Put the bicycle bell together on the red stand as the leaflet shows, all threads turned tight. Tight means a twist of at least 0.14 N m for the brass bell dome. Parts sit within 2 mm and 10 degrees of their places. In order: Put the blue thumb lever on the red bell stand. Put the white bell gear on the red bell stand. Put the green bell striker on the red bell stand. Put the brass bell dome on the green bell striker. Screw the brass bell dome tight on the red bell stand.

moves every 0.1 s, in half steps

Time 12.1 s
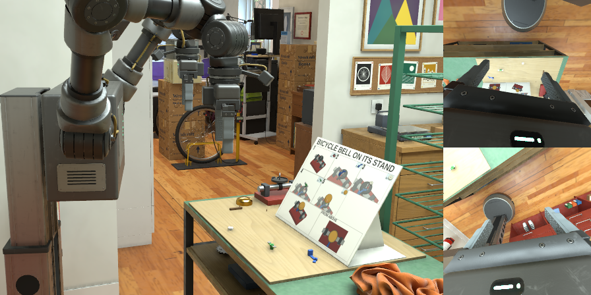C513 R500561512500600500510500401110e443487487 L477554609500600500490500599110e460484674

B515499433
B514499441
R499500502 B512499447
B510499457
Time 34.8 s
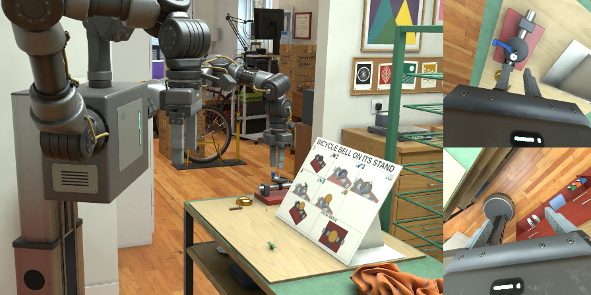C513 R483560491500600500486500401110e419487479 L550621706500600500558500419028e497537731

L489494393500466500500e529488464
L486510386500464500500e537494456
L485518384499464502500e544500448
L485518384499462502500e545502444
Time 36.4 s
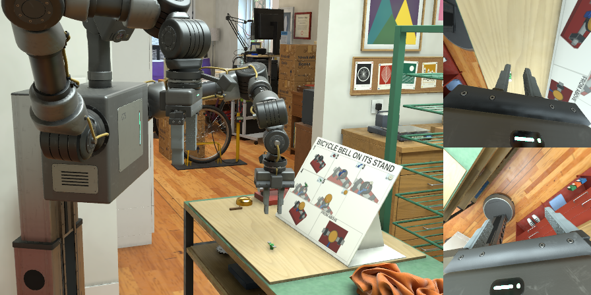C513 R483561490500600500486500401110e419487479 L539633613500600500599500511028e525541667

L487536413500464500500e500518411
L492544440500468500500e499524435
L496544470500474500500
L499534489498484499500
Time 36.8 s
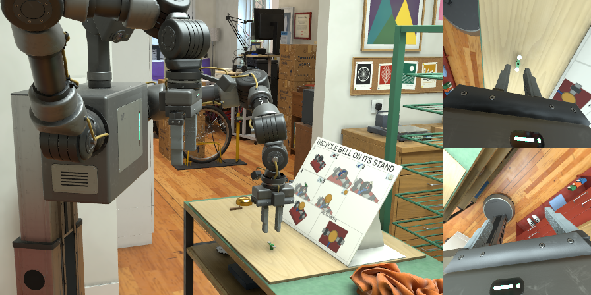C513 R483561490500600500486500401110e419487479 L537641599499600501594501533028e525546653

L499520502
L501506502498498499500
hold
hold
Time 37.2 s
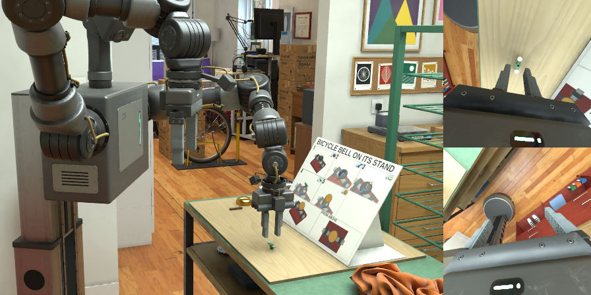C513 R483560491500600500486500401110e419487479 L537643599499600500593501536028e525548653

L500500500
L499504502
L501512502
L502522501
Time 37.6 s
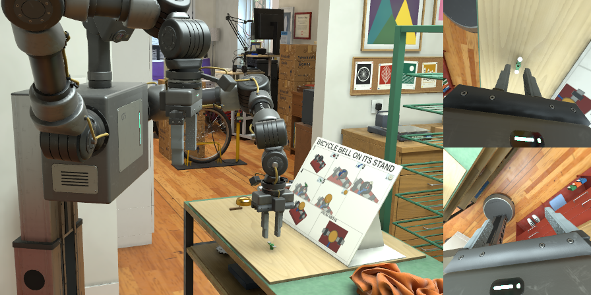C513 R483561490500600500486500401110e419487479 L537644599499600500593501536028e525549653

L502530499
L502532499501500498500
L502524501
L500514500
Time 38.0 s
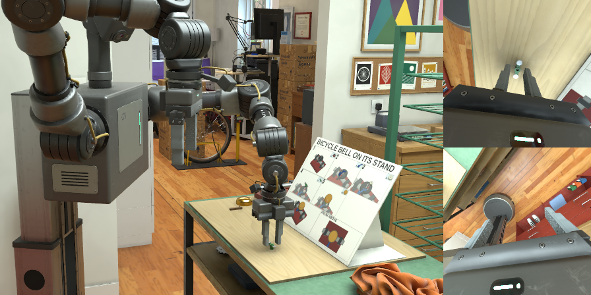C513 R483561490500600500486500401110e419487479 L537650599500600500593500536028e526553652

hold
hold
hold
L500500500500500500472
hold
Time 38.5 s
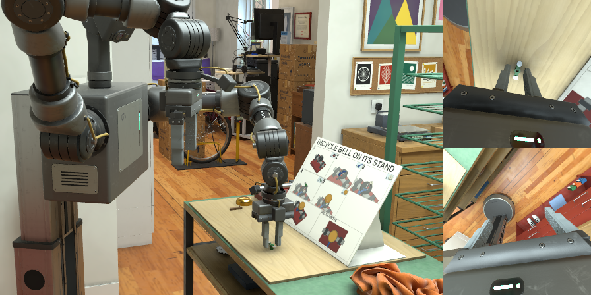C513 R483561490500600500486500401110e419487479 L538651599500600500593500536028e526554652

hold
hold
hold
hold
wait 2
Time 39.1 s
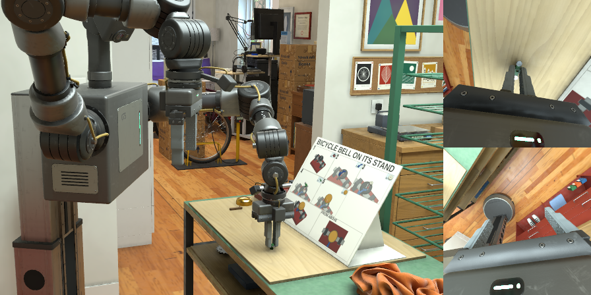C513 R483561490500600500486500401110e419487479 L538651599500600500593500536011e526554652

L499484502
L499466504500498500500
L500444515500494500500
L501432534502488501500
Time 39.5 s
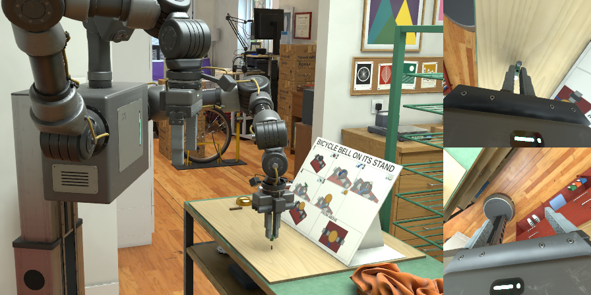C513 R483561490500600500486500401110e419487479 L538643601501600500592500539011e526550654

L503438563502476501500e498454566
L502456588499468502500e497466591
L502472602499462502500e495476600
L503480607500460500500e487470598
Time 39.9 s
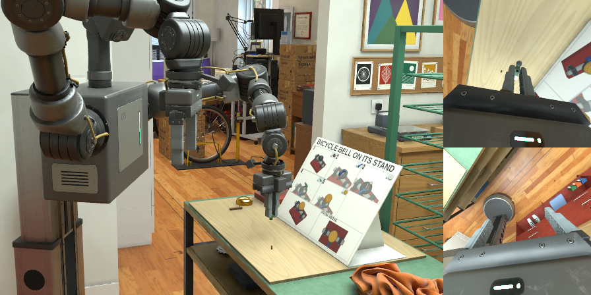C513 R483561490500600500486500401110e419487479 L538634618500600500581500559011e525542671

L504484605500460500500e482472595
L502482602500462500500e478480594
L504482603501462502500e476490593
L504484605501462502500e472494594
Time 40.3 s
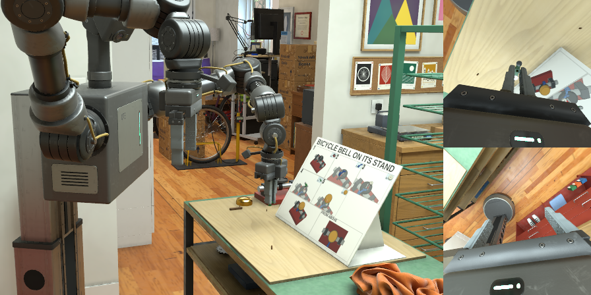C513 R483561490500600500486500401110e419487479 L539631639500600500562500579011e521538690

L506484605502460501500e467492588
L510484605500460500500e464496585
L513484601500462500500e461496578
L517482602500462500500
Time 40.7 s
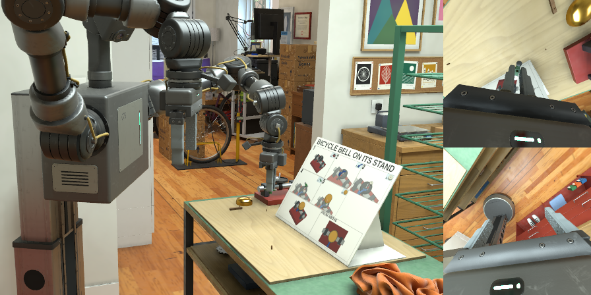C513 R483561490500600500486500401110e419487479 L541628661500600500538500593011e513537708

L519484601502462501500
L524482600502460501500
L524484600502460501500
L526484601501460498500
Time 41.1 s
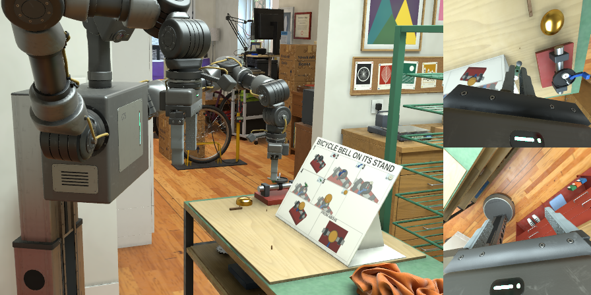C513 R483561490500600500486500401110e419487479 L545624679499600500514500599011e506538721

L526484601501462498500e464486538
L524484600502462501500e470478527
L524484600502460501500e475486522
L525488594502462501500
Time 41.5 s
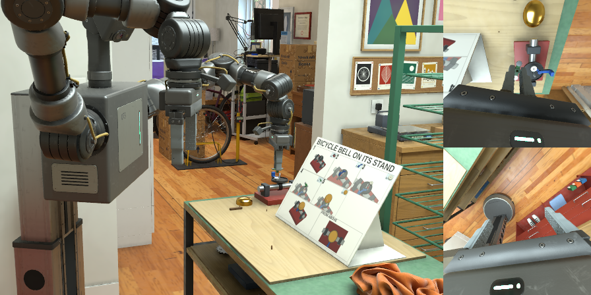C513 R483561490500600500486500401110e419487479 L551621702499600500482500598011e499536728

L522496583501464498500
L517502565501468498500
L508512538502478501500
L504518516502486501500
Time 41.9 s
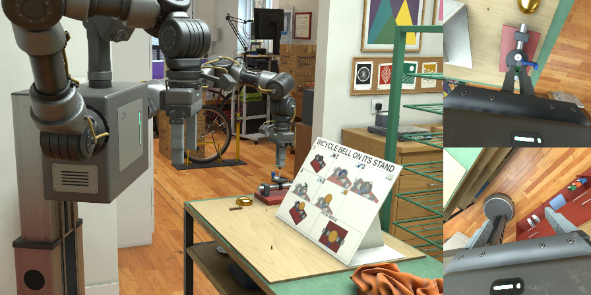C513 R483560491500600500486500401110e419487479 L554622714499600500464500593011e498538730

hold
hold
L500500500
L500500500500498500500
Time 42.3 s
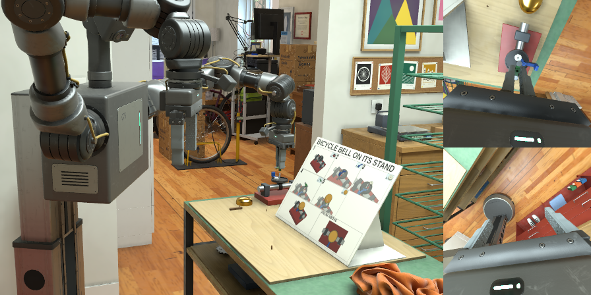C513 R483561490500600500486500401110e419487479 L554623714500600500462500592011e498539730

hold
hold
hold
L500502500
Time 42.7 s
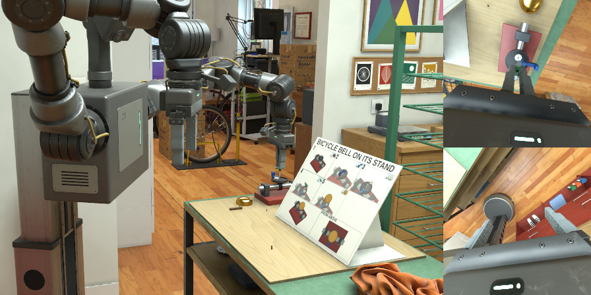C513 R483561490500600500486500401110e419487479 L554623713499600500461499592011e498539730

L500506500
L500508500
L500510500
L500512500
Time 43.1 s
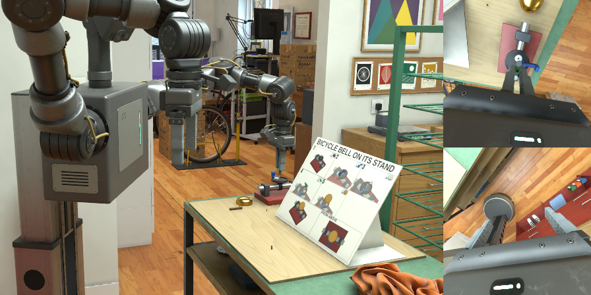C513 R483561490500600500486500401110e419487479 L555625714499600500461499592011e499540730

L498512499
L498512499
L500512500
L500512500
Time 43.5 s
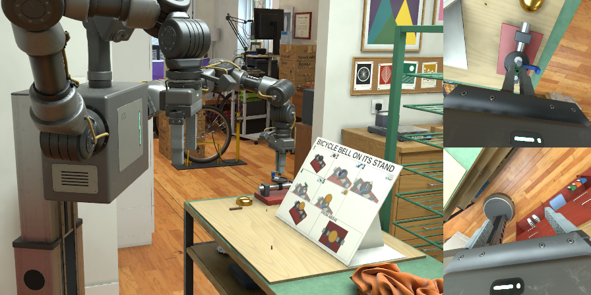C513 R483560490500600500486500401110e419487479 L554627714500600500461500592011e499541730

L500512500
L500516500
L500518500
L500512500
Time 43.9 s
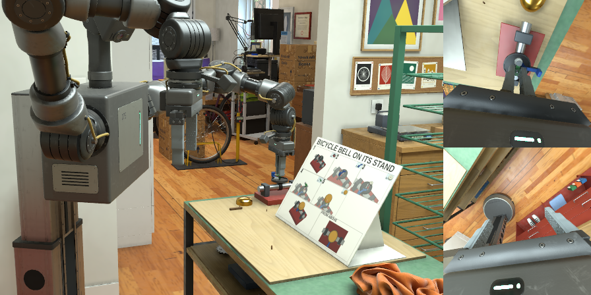C513 R483561490500600500486500401110e419487479 L554630714499600500461499592011e499543730

L500510500
L500508500
L500508500
hold
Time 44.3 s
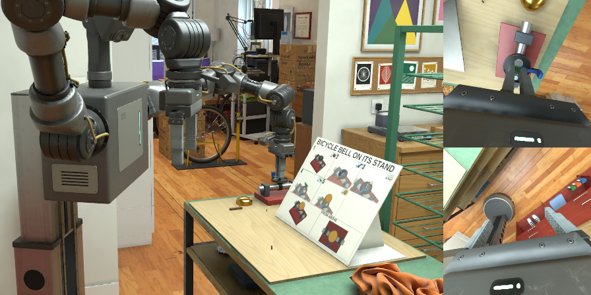C513 R483560490500600500486500401110e419487479 L554632713500600500461499592011e499544730

hold
L500502500500502500540
L500502500500502500540
L500502500500500500540
L500500500500500500538
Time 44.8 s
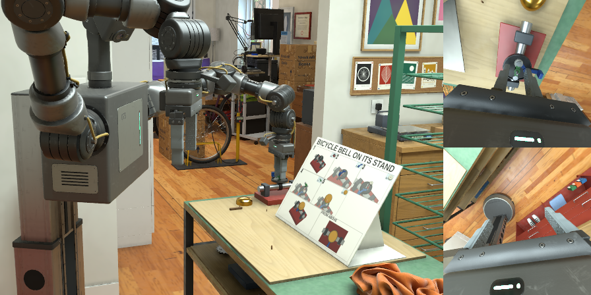C513 R483561490500600500486500401110e419487479 L555632714500600500462499592038e499544730

hold
hold
hold
hold
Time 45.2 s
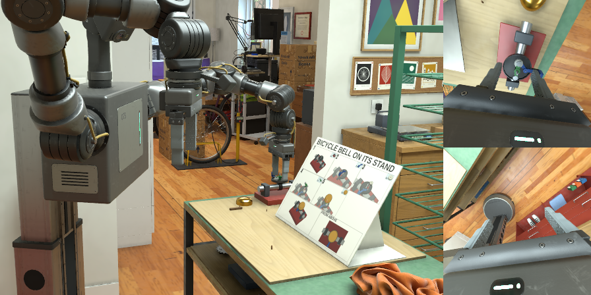C513 R483561490500600500486500401110e419487479 L554632713500600500462499592062e499544730

L500486500e496484499
L498468499
L496454499
L489450495498504499500
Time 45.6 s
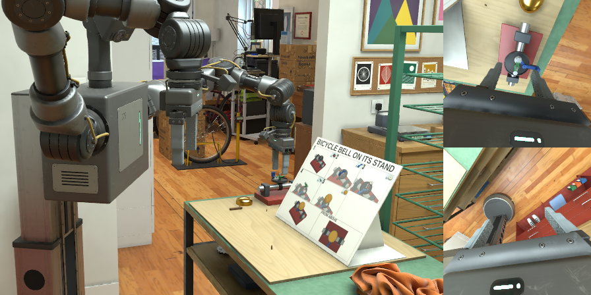C513 R483561490500600500486500401110e419487479 L554625713500600500462500593062e498540730

L478460490498510499500
L463478485500516500500
L446498479502520501500
L433514473500526500500
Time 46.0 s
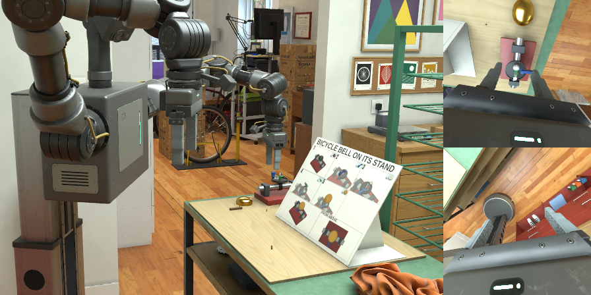C513 R483561490500600500486500401110e419487479 L545622710500600500473500596062e493538734

L420530467500532500500
L410540464500534500500e464518533
L414546466499534502500
L426548469498532501500
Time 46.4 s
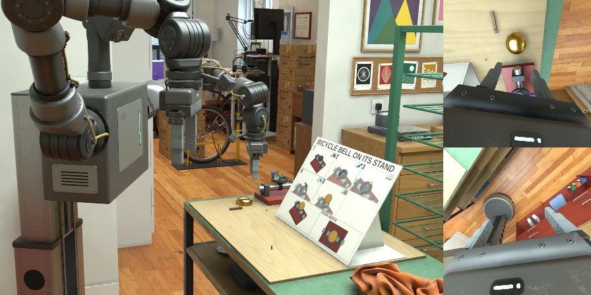C513 R483560491500600500486500401110e419487479 L530629704501600501494500600062e486542741

L446550477499524502500
L463550483500518500500
L483542493500512500500
L494532498
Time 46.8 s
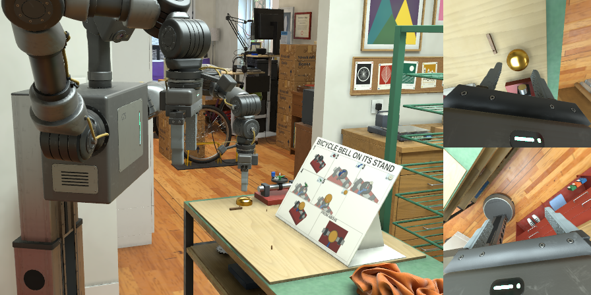C513 R483561490500600500486500401110e419487479 L522640700500600500509500600062e486547743

L500518500
hold
L500500500500502500500
hold
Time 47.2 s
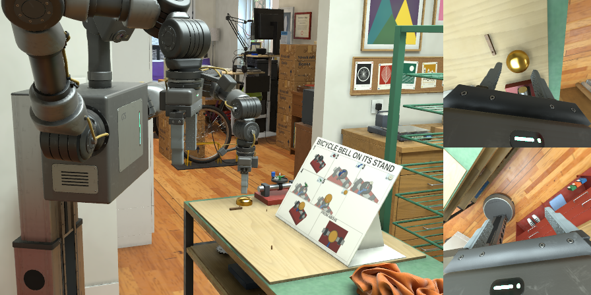C513 R483561490500600500486500401110e419487479 L522641700500600500510500600062e486548742

hold
hold
L500512500500500500516
L499528502
L499542502e506528500
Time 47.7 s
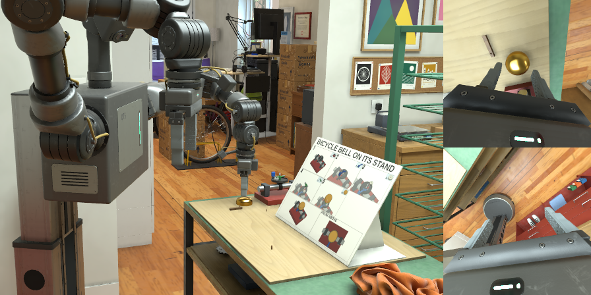C513 R483561490500600500486500401110e419487479 L522644700500600500510500600062e487549742

L499546502
L499542502
L500532500498498499500
L500518500
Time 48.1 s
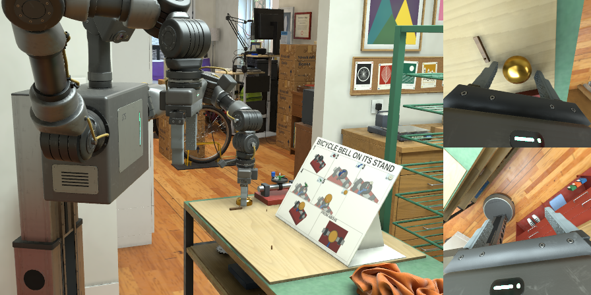C513 R483560491500600500486500401110e419487479 L522653700500600500509500600078e488554742

L500506500500500500500e499510502
hold
hold
hold
L500498500500500500472
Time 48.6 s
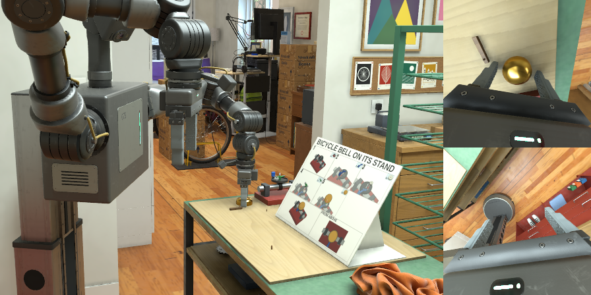C513 R483561490500600500486500401110e419487479 L522653700500600500510500600078e488555742

hold
hold
hold
hold
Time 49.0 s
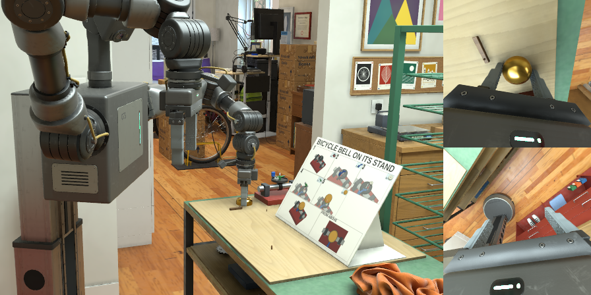C513 R483561490500600500486500401110e419487479 L522653700500600500510500600058e488555742

hold
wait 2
L500486500
L500466500
L500440500
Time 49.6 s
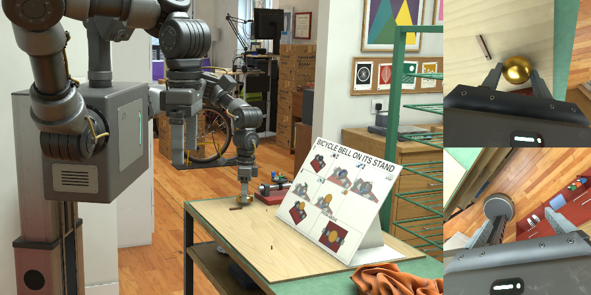C513 R483561491500600500486500401110e419487479 L522650700500600500510500600058e487554743

L502422501500498500500
L511418505500492500500
L520428510500488500500
L536440514499482502500e505464489
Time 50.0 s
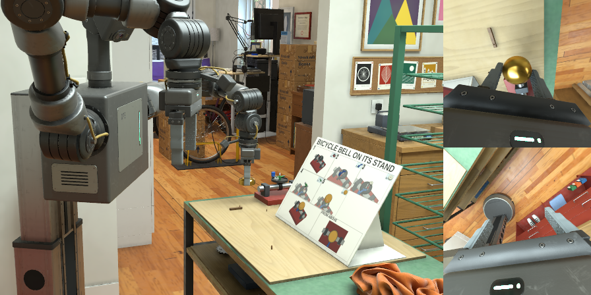C513 R483561490500600500486500401110e419487479 L525633702501600499504501600058e484548744

L547450517499474502500e514458481
L558460523502468501500e519462478
L563468526502466501500e523474477
L569474528500464500500e528482475
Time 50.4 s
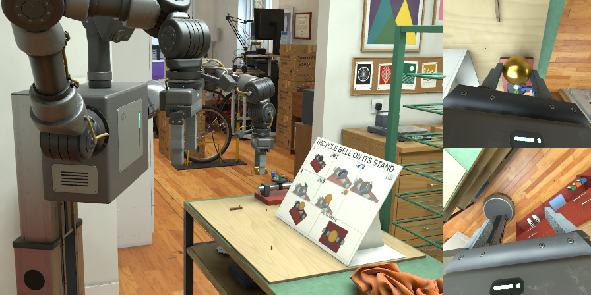C513 R483560490500600500486500401110e419487479 L537625707499600500481500598058e488541740

L569478528501462498500
L569482528501462498500
L565488527501462498500
L552502521500468500500
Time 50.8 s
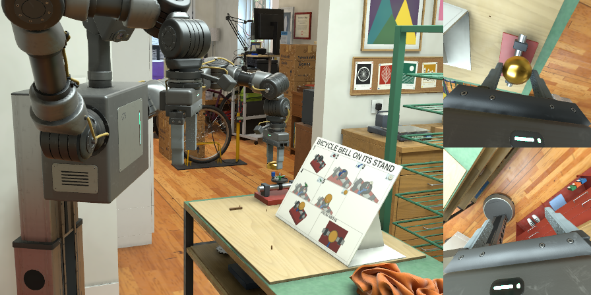C513 R483561490500600500486500401110e419487479 L550622712500600499456501590058e494539734

L539516515502474501500
L521524508502484499500
L505524504501492498500
L499516502
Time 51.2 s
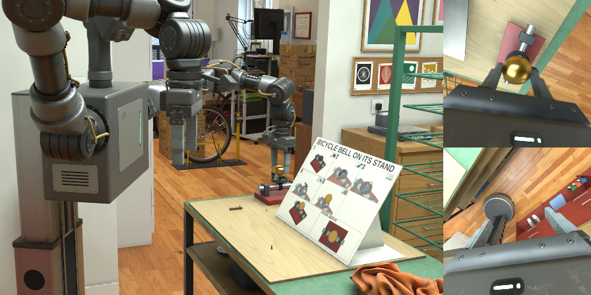C513 R483561490500600500486500401110e419487479 L554626713500600500447500585058e498542731

L500506500500498500500
hold
hold
hold
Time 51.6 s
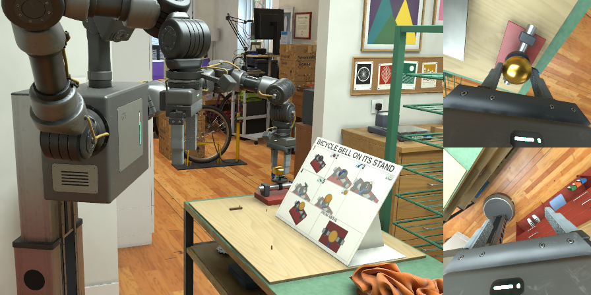C513 R483561490500600500486500401110e419487479 L554627713500600500446500584058e498542731

L498502499
L498506501
L500510500
L500512500
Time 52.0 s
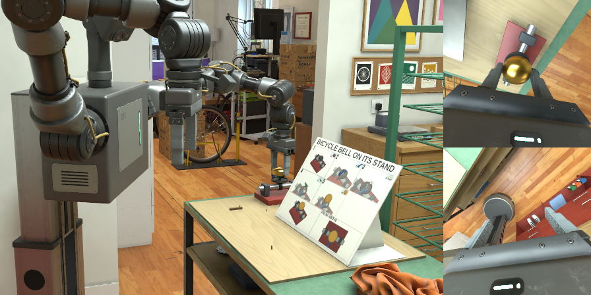C513 R483560491500600500486500401110e419487479 L554628713500600500446500584058e498543731

L501512498
L500512500
L500512500
L500510500
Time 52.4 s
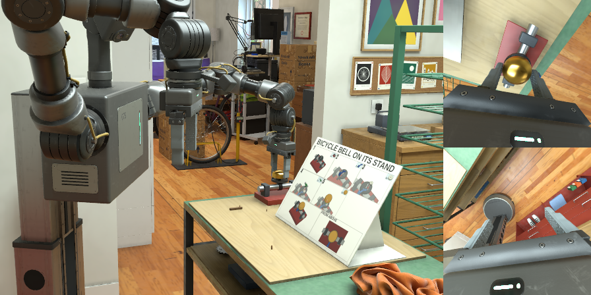C513 R483561490500600500486500401110e419487479 L554631713500600500446500584058e499544731

L500508500
L500506500
L500504500
hold
hold
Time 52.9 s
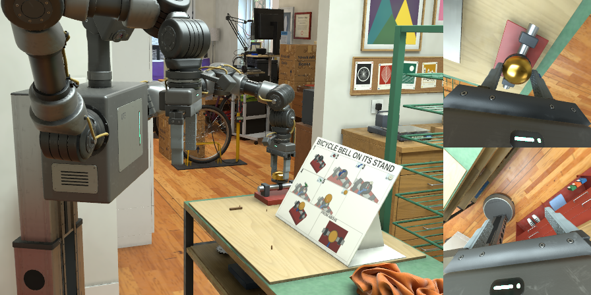C513 R483560490500600500486500401110e419487479 L554632713500600500446500584058e499545731

L500502500500508500504
L500502500500522500500
L500502500500556500500e499488498
L500502500500588500500
